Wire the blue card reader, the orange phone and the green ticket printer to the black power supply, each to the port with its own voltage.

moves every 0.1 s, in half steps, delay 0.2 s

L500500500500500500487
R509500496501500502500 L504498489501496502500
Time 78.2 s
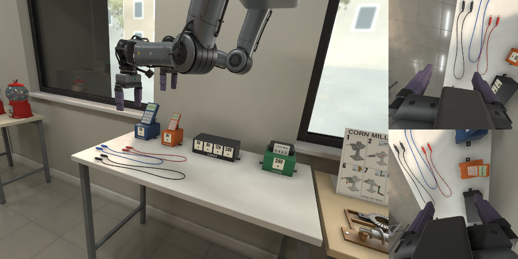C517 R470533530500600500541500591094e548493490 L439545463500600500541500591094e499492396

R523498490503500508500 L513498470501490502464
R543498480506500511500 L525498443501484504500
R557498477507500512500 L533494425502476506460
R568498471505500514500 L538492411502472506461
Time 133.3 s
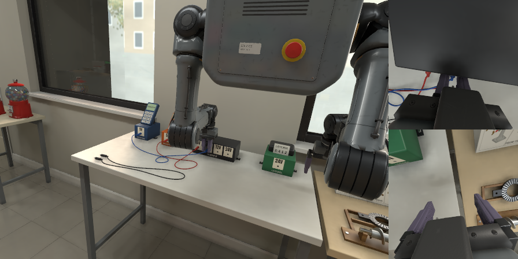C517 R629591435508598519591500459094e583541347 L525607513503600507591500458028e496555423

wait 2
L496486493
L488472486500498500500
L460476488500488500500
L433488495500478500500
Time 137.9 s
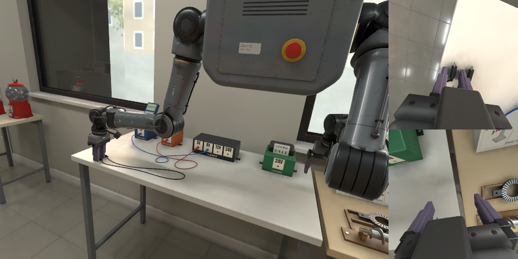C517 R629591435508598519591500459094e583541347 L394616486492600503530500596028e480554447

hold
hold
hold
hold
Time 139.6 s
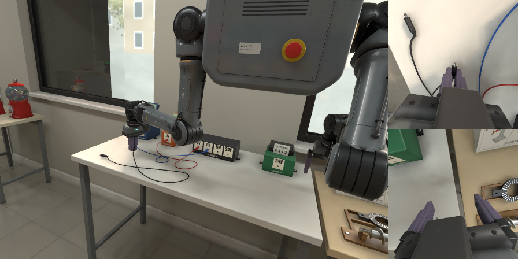C517 R629591435508598519591500459094e583541347 L436608504494600506572501569011e499556433

L604498529501532498500
L606498523502532501500
L607500513500534500500
L607500505501534498500
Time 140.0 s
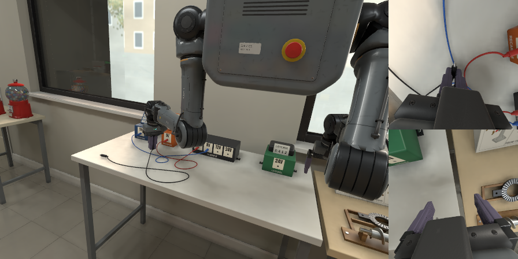C517 R629591435508598519591500459094e583541347 L459607511495600508587501549011e502555425

L607498496501534498500
L608498488501534498500
L604498479500532500500
L604498472500532500500
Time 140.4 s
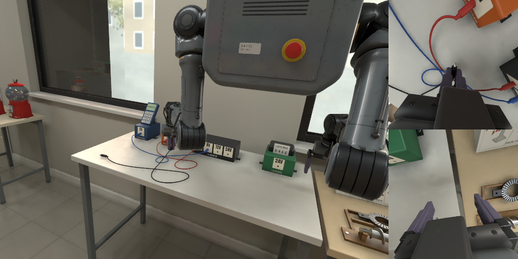C517 R629591435508598519591500459094e583541347 L484607511498600509597500525011e500554416

L600500467501532498500
L601500463501532498500
L601498461500530500500
L600498459500530500500
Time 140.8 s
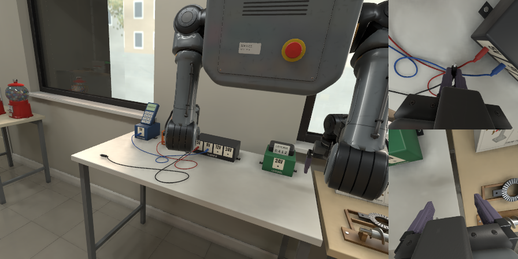C517 R629591435508598519591500459094e583541347 L507607503500600510600500501011e491551409

L597498460499532498500
L599500463499532498500
L593500473500530500500
L582502491500526500500
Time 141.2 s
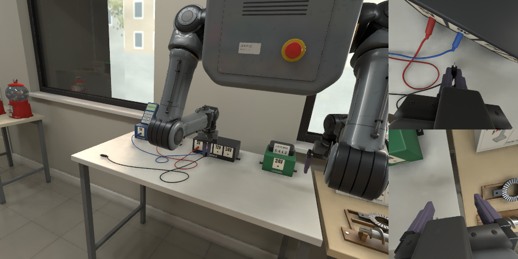C517 R629591435508598519591500459094e583541347 L529606494502600509597500477011e480551412

L562502510498520499500
L544502519498514499500
L528502519500508500500
L514502515500506500500
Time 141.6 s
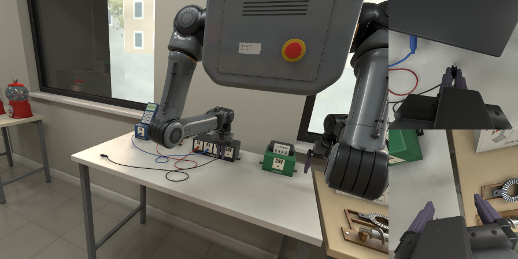C517 R629591435509598519591500459094e583541347 L543607495504600508592500461011e483553422

L507502511
L507500506501502498500
L505500504
hold
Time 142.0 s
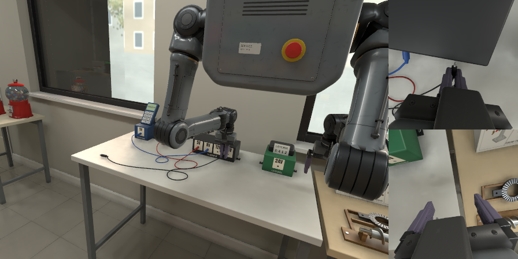C517 R629591435508598519591500459094e583541347 L546607497504600508591499459011e485554424

hold
L508500502
L515502505501500502500
L514502508
L507500511500500500500
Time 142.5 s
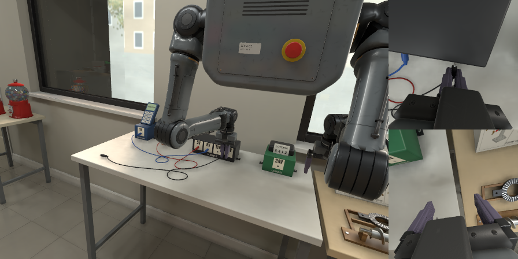C517 R629591435508598519591500459094e583541347 L548607498504600508591500458011e485554426

L507500512
L507500512
L508500517
L510500522
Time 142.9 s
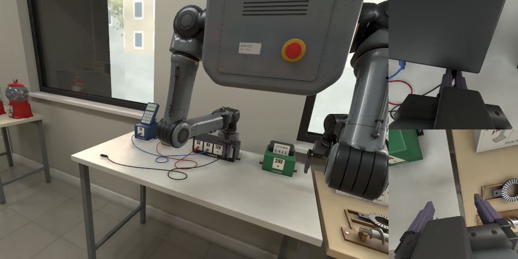C517 R629591435508598519591500459094e583541347 L550608500504600508591500459011e487555428

L513500527
L514500531
L512500529
hold
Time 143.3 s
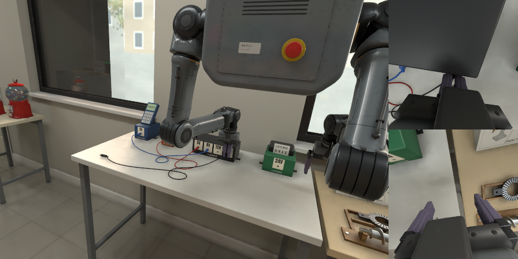C517 R629591434508598519591500459094e583541347 L550608502503600507591500458011e490555431

hold
hold
L508500517
L505500510
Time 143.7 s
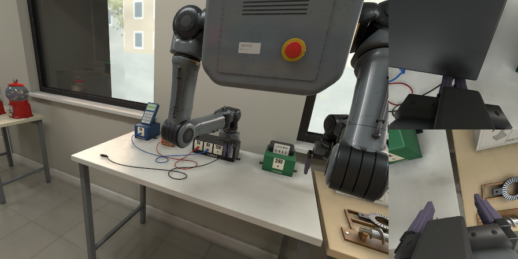C517 R629591434508598519591500459094e583541347 L550608502502600506591500458011e491556431

L501500504
L500500500
L499498498
hold
